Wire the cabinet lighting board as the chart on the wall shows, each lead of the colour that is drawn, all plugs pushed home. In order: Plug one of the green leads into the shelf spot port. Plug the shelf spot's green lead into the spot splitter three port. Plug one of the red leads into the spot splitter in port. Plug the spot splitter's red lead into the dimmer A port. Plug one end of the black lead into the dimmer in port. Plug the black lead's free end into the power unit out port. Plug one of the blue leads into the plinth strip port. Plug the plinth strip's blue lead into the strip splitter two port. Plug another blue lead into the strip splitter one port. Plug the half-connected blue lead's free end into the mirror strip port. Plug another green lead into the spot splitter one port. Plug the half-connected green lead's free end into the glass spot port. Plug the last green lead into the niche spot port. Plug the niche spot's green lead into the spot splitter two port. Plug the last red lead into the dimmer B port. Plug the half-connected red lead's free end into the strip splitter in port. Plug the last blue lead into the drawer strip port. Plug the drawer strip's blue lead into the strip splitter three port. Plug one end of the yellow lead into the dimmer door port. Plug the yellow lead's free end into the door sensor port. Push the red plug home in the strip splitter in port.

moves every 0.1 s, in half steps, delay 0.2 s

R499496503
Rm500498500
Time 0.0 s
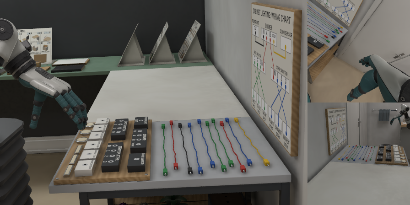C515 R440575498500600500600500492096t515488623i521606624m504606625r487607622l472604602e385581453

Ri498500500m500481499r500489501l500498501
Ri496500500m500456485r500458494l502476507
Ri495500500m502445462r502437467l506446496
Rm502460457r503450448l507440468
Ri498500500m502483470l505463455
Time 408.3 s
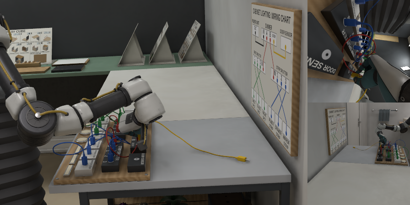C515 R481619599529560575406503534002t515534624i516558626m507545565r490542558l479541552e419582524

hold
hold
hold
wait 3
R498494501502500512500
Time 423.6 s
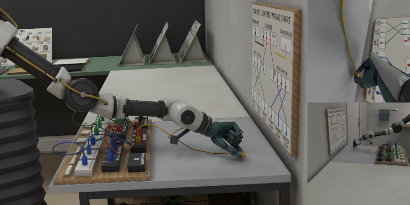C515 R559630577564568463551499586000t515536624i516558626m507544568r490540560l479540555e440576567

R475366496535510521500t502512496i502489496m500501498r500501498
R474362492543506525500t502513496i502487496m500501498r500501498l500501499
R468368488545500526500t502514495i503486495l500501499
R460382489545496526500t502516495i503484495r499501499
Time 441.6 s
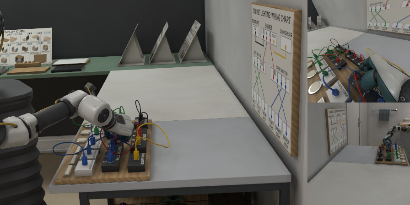C515 R461618599471574561590500543013t515527624i515566625m507543574r490541565l478540558e389584510

R499512504
R499512504
R499512503
R501510502
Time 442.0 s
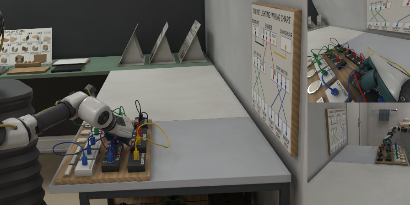C515 R461620599471574561590500543011t515528624i515566625m507543574r490540566l479539559e389585511

hold
hold
hold
Rt500500501
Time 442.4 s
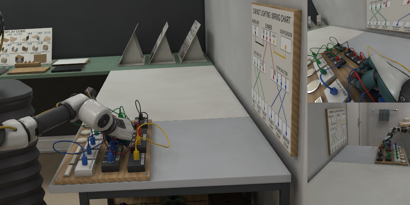C515 R461622599471574561590500543011t515528624i515566625m507543574r490540566l479539559e388586512

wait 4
R497500503
R497502503t500501499
hold
R499500504
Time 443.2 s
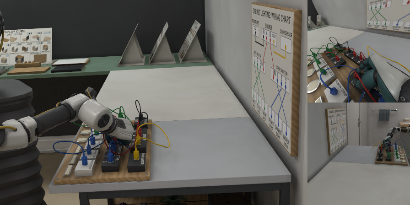C515 R461622599471574561590500543012t515528625i515566625m507543574r490540566l479539559e388586512

hold
Rt500504500i500496500
hold
Ri501495500
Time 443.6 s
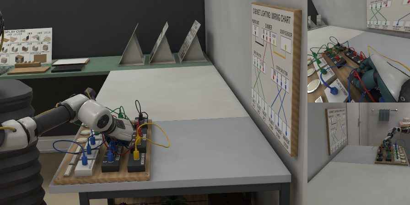C515 R461622600471574561590500543011t515529624i515566625m507543574r490540566l479539559e387586513

Rt500504500i501495500
Ri500495500
Rt499504500i500495500
Rt500501500i500498500
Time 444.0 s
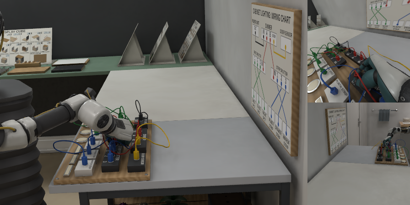C515 R461622600471574561590500543004t516532624i516560625m507543574r490540566l479539559e387586513

Rt500508498i501492498m500500499r500500499
Rt501514496i502487495m500500497r500500497l500500497
Rt501517495i503484494l501500497
Rt501516495m500500497r500500497
Rm500500497r500500497l501501498
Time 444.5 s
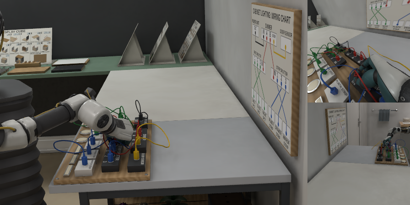C515 R461622600471574561590500543001t515534625i516557626m507544572r490540564l479539558e387586513

Rm500500497l500500498
Rm500500497r500500497l500500498
Rm500500497r500500497l500500498
Rt502518494i503482493m500500497l500501498
R500502500t502525490i504476489m500500497r500501498l500501498
R500504500t503526489i504475488r500501498
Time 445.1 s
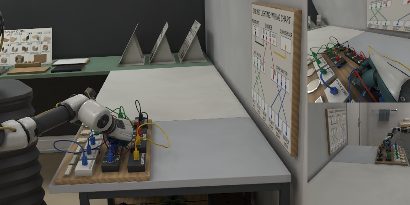C515 R461622600471574560590500543001t515534625i517557626m507544566r490540559l479540553e387586513

R500506500i503475488m500501498l500501499
R498510501t502526489r500501499l500501499
R498512501
R499514503
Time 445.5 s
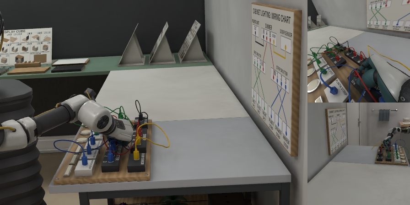C515 R461623599471574561590500543000t516535624i517557626m507544564r490541557l478541552e387586513

Rr499501499
R499512503
R498512501
R497512499
hold
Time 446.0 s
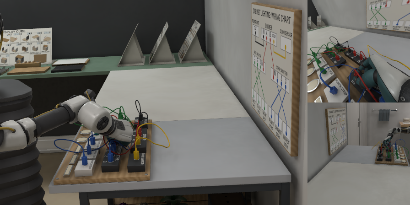C515 R461623599472574561590499543000t517535624i517557626m507545563r490542556l478542551e387586513

hold
R498512501
hold
hold
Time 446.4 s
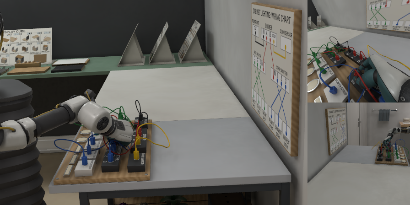C515 R461623599472574561590499543000t517536624i517557626m507545563r490542556l478542551e387586512

R499504503t501523491i503477489r500501500
R501500504t500511496i501489495m500499504r500499504l501499503
R501498504t499498499i499503499m500499508r500498508l501497505
Rt499493500i499508500m500499509l500498504
Rt498493500i498509500r500500504
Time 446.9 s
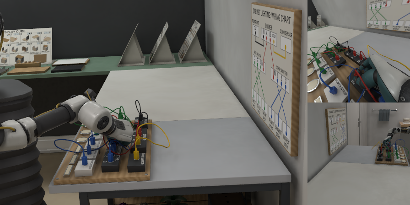C515 R461623599471574561590500543001t516535624i517557625m507544565r490541559l478541553e387586512

Rt498494501r500500502l500500502
Rt499496500i499502500m499500502r500500502
R500494500
R504480492t500499500l501500502
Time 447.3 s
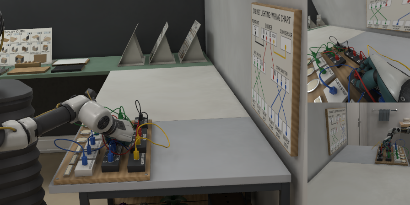C515 R461623599471574561590500543013t515527624i515566625m507543573r490540565l478539557e387586513

R509460482t500501500
R512434479499496496500t500502500
R514410486498488494500l500500501
R522392507495474487500
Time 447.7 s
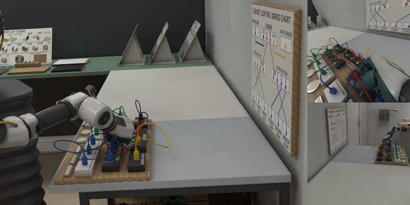C515 R462618597471574560590500543013t515526624i515566625m506543574r490540566l479539559e390582508

R533384528491460480500
R547384543492454471500
R553390547497456467500
R552402545503462467500
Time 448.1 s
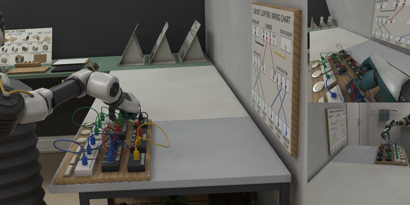C515 R467599598469580552581494559012t515528624i515566625m506543574r490540566l478539560e407565497

R548414540504468469500
R539432533505476477500
R530450525501484485500
R519470517
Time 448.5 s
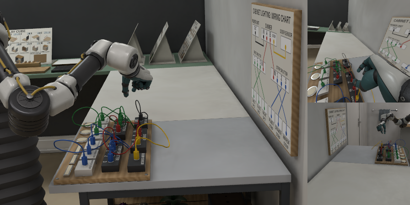C515 R477581605474585545561478576012t515528624i515566625m506543574r490540566l478539560e420569509

hold
hold
hold
hold
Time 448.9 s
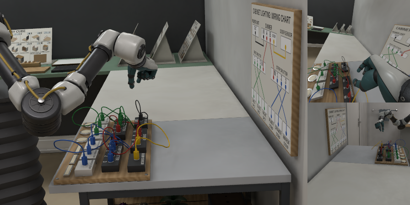C515 R481577608476586544556475579012t515528624i515566625m506543574r490540566l478539560e425573517

hold
hold
hold
hold
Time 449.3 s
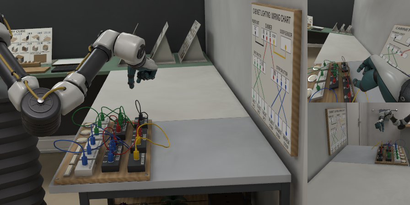C515 R481577608476586544556475579012t515528624i515566625m506543574r490540566l478539560e425573517

hold
hold
hold
hold
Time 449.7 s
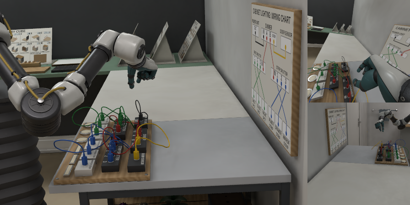C515 R481577608476586544556475579012t515528624i515566625m506543574r490540566l478539560e425573517

done
